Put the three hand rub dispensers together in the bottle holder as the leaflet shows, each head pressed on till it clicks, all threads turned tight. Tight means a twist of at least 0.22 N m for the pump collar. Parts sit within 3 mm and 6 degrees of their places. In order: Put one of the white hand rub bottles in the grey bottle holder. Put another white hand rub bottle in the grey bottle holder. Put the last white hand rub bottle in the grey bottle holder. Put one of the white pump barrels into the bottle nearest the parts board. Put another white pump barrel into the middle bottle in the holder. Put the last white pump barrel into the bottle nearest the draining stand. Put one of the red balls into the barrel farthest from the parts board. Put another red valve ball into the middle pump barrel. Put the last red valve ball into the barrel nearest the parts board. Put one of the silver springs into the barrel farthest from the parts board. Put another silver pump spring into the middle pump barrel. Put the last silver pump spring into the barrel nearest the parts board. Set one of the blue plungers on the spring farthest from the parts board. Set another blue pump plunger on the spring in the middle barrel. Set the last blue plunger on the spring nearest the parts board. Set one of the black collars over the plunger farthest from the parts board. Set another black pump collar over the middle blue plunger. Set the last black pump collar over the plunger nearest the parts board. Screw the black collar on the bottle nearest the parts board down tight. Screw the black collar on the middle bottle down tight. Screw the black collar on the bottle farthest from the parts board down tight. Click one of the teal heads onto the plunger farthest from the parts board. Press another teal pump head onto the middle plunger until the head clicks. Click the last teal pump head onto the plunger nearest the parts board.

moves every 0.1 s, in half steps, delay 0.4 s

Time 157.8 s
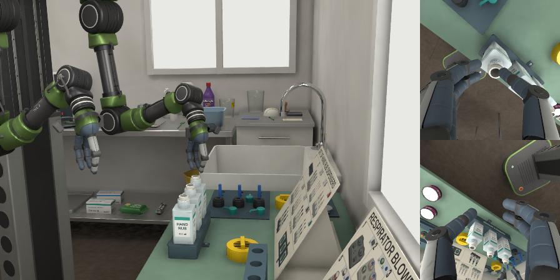C512 R412578547500600500443500582041t500470645i512529647m488528646e331567584 L483598614498600504544505410028t500523646i512478647m488478647e407567671

L544570626501508498500
L542568618501508498500
L540564611
L531552591503504499500
L523540570503504499500
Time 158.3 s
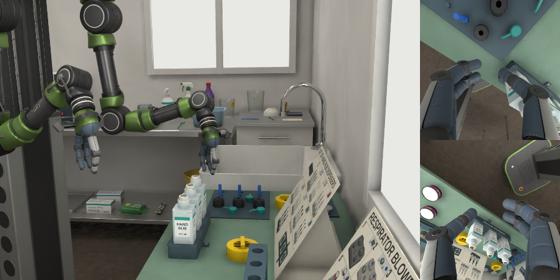C512 R412578547500600500443500582041t500470645i512529647m488528646e331567584 L493607640498600504539505408028t500523646i512478647m488478647e405567674

L516524547
L508514530
L504506515
hold
hold
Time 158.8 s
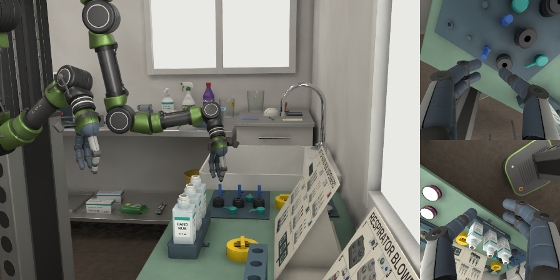C512 R412578547500600500443500582041t500470645i512529647m488528646e331567584 L501621662498600504535505406028t500523646i512478647m488478647e409567676

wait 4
L496496498
hold
hold
hold
L498518499t500495500i500505500m500505500
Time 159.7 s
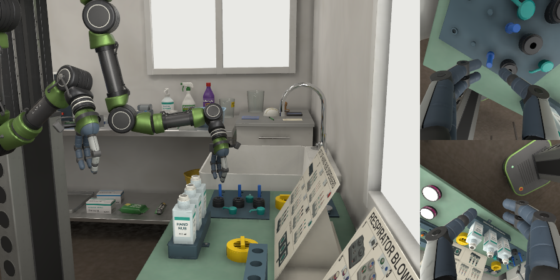C512 R412578547500600500443500582041t500470645i512529647m488528646e331567584 L503623666498600505534505406028t500523646i512478647m488478647e411567677

L498538499i500506500m500506500
L498556499t500494500
L497560501t500498499i500502499m500502499
L497550501t500495498i500504498m500504498
L497534501t500498499i500502499m500502499
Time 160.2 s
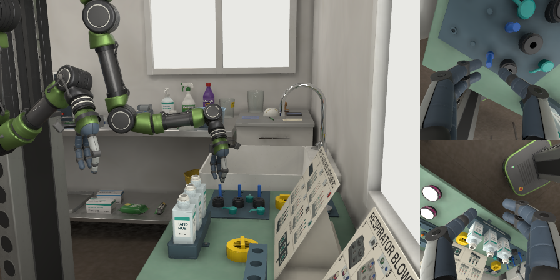C512 R412578547500600500443500582041t500470645i512529647m488528646e331567584 L502623666498600505534505406027t500522646i512479647m488478647e411567677

L500518500498500499500t500496499i500504499m500504499
hold
Li500502500m500502500
L497498501
Lt500501501i500498501m500498501
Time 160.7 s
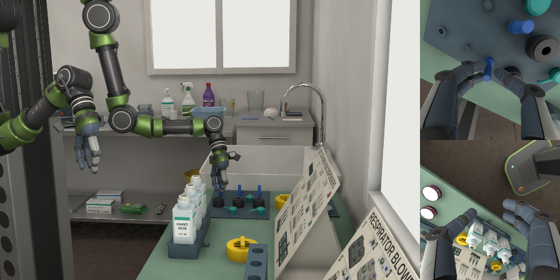C512 R412578547500600500443500582041t500470645i512529647m488528646e331567584 L502634666498600505534505406013t500515644i512485646m488485646e411567677

Lt500503501
Li500498501
Lt500497501i500504501m500503501
Lt500497501
Lt500496500i500505500m500504500
Lt500495500i500506500m500506500
Lt500495500i500506500m500506500
Lt500499500
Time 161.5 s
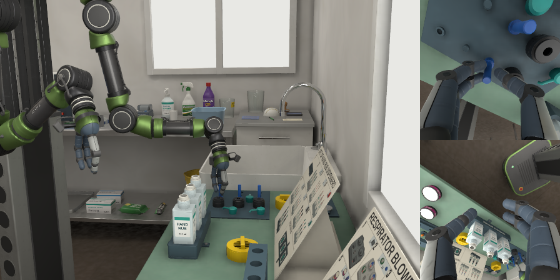C512 R412578547500600500443500582041t500470645i512529647m488528646e331567584 L502635666498600504534505406012t500515645i512486647m488486646e412567677

Lt500498499i500502499m500502499
Lt500497498i500502498m500502498
L498490499t500494498i500504498m500504498
L499474497
L503452484
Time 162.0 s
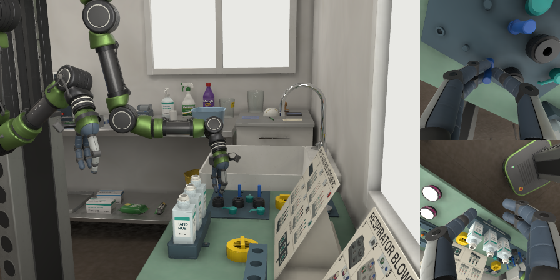C512 R412578547500600500443500582041t500470645i512529647m488528646e331567584 L502635666498600504534505406002t500510646i512492648m488491647e412567677

L509434462502500501500
L511418433504502502500
L508408405505504503500
L501406382505504503500
L494410370507504503500
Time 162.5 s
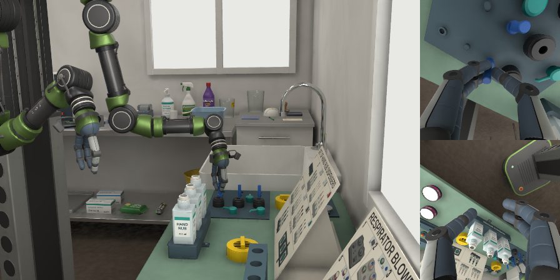C512 R412578547500600500443500582041t500470645i512529647m488528646e331567584 L503632665498600504534505406000t500510646i512493647m488492647e411567677

L485418361507506503500
L477426358507506503500
L472434355508506502500
L466442354508506502500
L460448352509508504500
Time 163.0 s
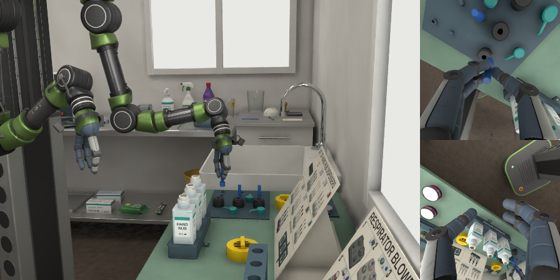C512 R412578547500600500443500582041t500470645i512529647m488528646e331567584 L504615648497600508532508406000t500510646i512493647m488492647e416566673

L456452352509508504500
L451456352507506503500
L447462352508506502500
L441466354508506502500
L437470354508506502500
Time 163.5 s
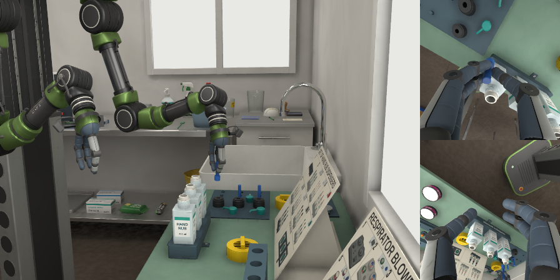C512 R412578547500600500443500582041t500470645i512529647m488528646e331567584 L498599613496599516527516405000t500510646i512493647m488492647e423563662

L430476360505506503500
L424482368505506503500
L426490389
L432494414502502501500
L447498443
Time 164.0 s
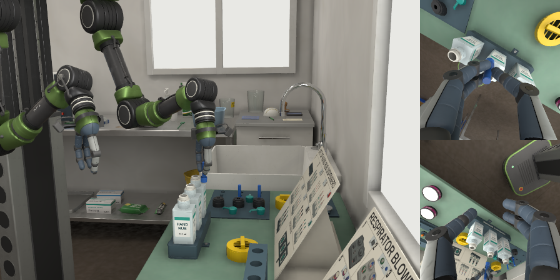C512 R412578547500600500443500582041t500470645i512529647m488528646e331567584 L487591581495597523522524405000t500510646i512493647m488492647e428557644

L462500467
L478502486500500500500
L491500496
hold
hold
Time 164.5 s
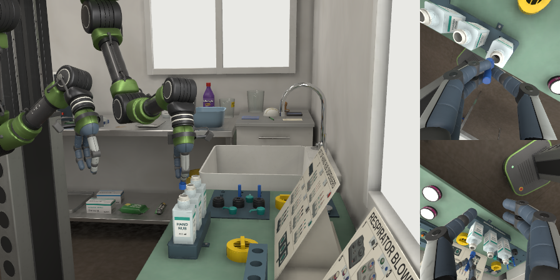C512 R411578547500600500443500582041t500470645i512529647m488528646e331567584 L472589558494596527519527406000t500510646i512493647m488492647e427550631

hold
hold
L498498504
hold
L500498504
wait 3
L505502504
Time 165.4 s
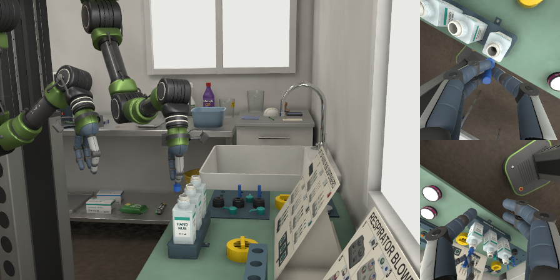C512 R411578547500600500443500582041t500470645i512529647m488528646e331567584 L470589556494596527519527406000t500510646i512493647m488492647e426550629

L512506508
L517510510501500498500
L520512509503500499500
L515514507
L509516504
L503514503
L501510503
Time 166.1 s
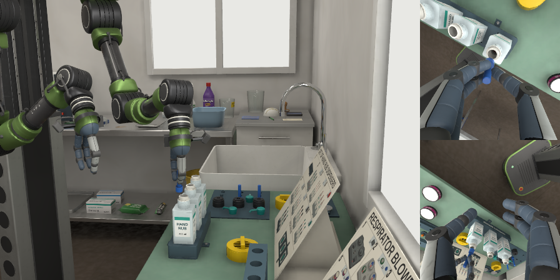C512 R411578547500600500443500582041t500470645i512529647m488528646e331567584 L471590556494596527519527406000t500510646i512493647m488492647e426550630

L500506500
L499502497498502499500
L500500500495502497500
L498500504488500497500
L498500510480500495500
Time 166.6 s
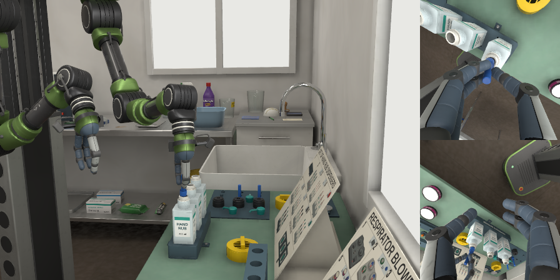C512 R412578547500600500443500582041t500470645i512529647m488528646e331567584 L474594557495596528519529406000t500510646i512493647m488492647e427550630

L496500514476500495500
L495504515478500496500
L497506512482500496500
L498510508487500499500
L499512506492500498500
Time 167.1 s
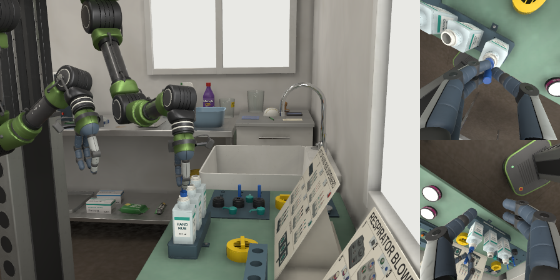C512 R411578547500600500443500582041t500470645i512529647m488528646e331567584 L474594557496597524519524405000t500510646i512493647m488492647e426552632

L497516505492500498500
L497518507
L497520507495500497500
L499518506
L498512504
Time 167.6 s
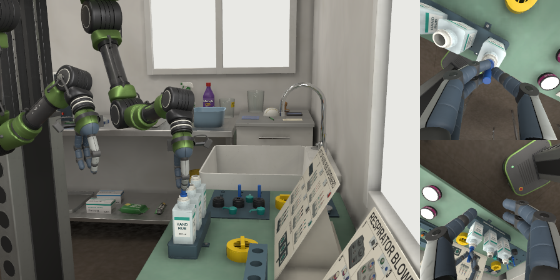C512 R411578547500600500443500582041t500470645i512529647m488528646e331567584 L474596559499600510520510402000t500510646i512493647m488492647e423557640

hold
hold
L499500502
hold
hold
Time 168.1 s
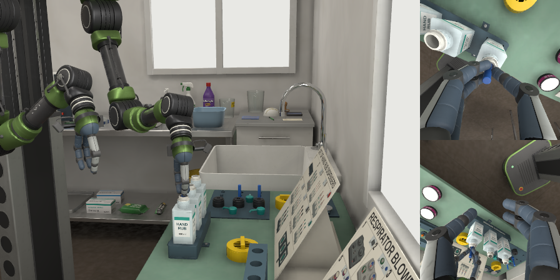C512 R411578547500600500443500582041t500470645i512529647m488528646e331567584 L474600559500600506520506402000t500510646i512493647m488492647e421558643

Lt500499499i500500499m500500499
Lt500505500i500494500m500494500
Lt500509500i500490500m500491500
Lt500509500i500489500m500490500
Li500490500m500492500
hold
Li500499500m500499500
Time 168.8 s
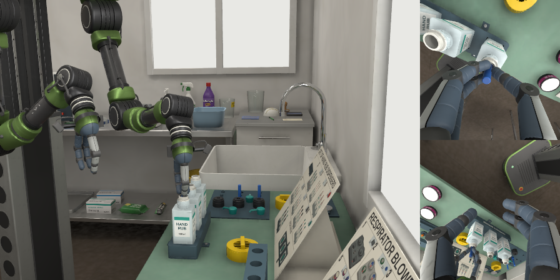C512 R411578547500600500443500582041t500470645i512529647m488528646e331567584 L474600559500600506520506402001t500510646i512492647m488492647e421558643

L499496502
L499480502m500501500
L499462502
L499444502
L499438506
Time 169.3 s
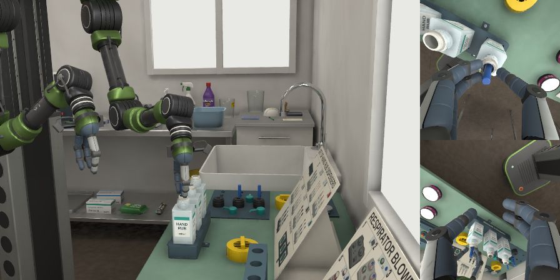C512 R411578547500600500443500582041t500470645i512529647m488528646e331567584 L474601559500600506520506402022t500519646i512480647m488481647e421558643

L506446520
L518464543
L532488574
L546506602499500502500
L553522623
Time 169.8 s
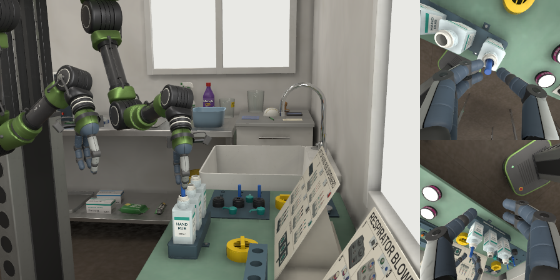C512 R412578547500600500443500582041t500470645i512529647m488528646e331567584 L474594559500600506520506402021t500519646i512481647m488482647e422558642

L559530635
L559536639500502500500
L561538640
L559542639
L560544638
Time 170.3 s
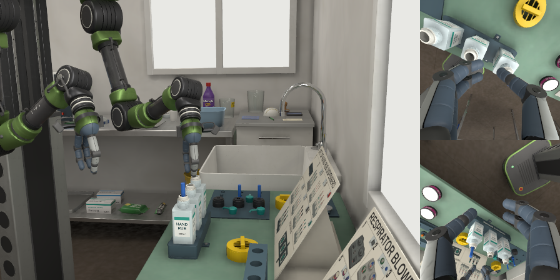C512 R411578547500600500443500582041t500470645i512529647m488528646e331567584 L481590575499600506520506402021t500519646i512481647m488482647e422560650

L561546636500502500500
L560548638
L560548638
L558550637
L559550635
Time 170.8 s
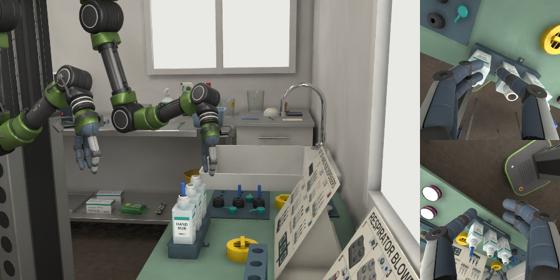C512 R412578547500600500443500582041t500470645i512529647m488528646e331567584 L493598603499600505519505402021t500519646i512481647m488482647e420564663

L558552632
L556552627
L551550620500502500500
L542544601
L534534579
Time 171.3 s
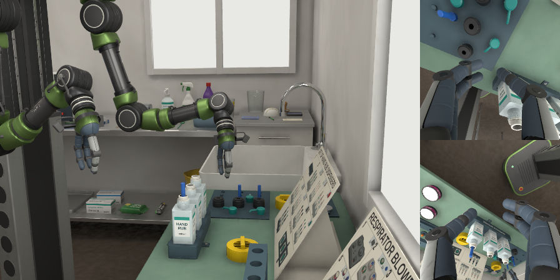C512 R412578547500600500443500582041t500470645i512529647m488528646e331567584 L508610635499600505518505402021t500519646i512481647m488482647e422564670

L523524550501500498500
L513514530
L504506515
hold
hold
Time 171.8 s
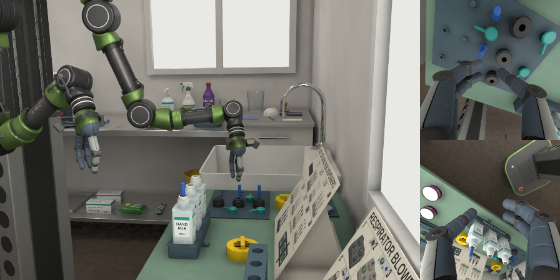C512 R412578547500600500443500582041t500470645i512529647m488528646e331567584 L518620658498600504517504402021t500519646i512481647m488482647e430562676

hold
hold
hold
L496498498
L497498497
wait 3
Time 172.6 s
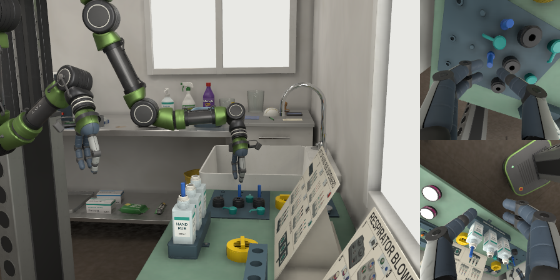C512 R412578547500600500443500582041t500470645i512529647m488528646e331567584 L521623664499600505517505402021t500519646i512481647m488482647e432561677

L496516498t500496500i500504500m500504500
L496536498t500497499i500503499m500502499
L496554498t500497500i500504500m500503500
L498558499t500498499i500502499
L498550499t500497499i500502499m500502499
L497534501t500499500i500501500m500501500
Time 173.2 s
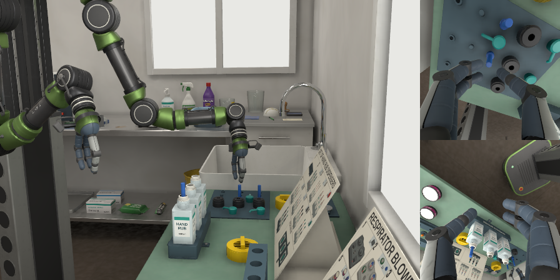C512 R412578547500600500443500582041t500470645i512529647m488528646e331567584 L521623663499600505517505402020t500519646i512482647m488482647e432561677

L497516501t500498500i500502500m500502500
Lm500501500
L498500499t500499500i500501500
Lt500502501i500499501m500499501
Lt500502501m500499501
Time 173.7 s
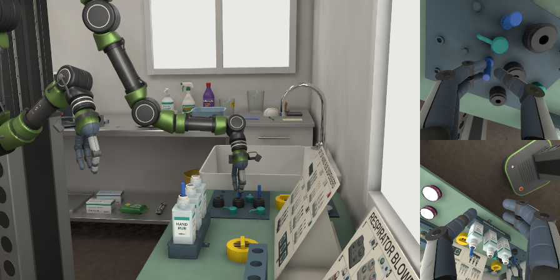C512 R412578547500600500443500582041t500470645i512529647m488528646e331567584 L521634663499600505517505402012t500515645i512486646m488486646e433560677

Lt500497500i500503500m500503500
Lt500495500i500505500m500505500
Li500506500m500506500
Lt500496500i500505500m500505500
Li500506500m500505500
Lt500499499i500502499m500501499
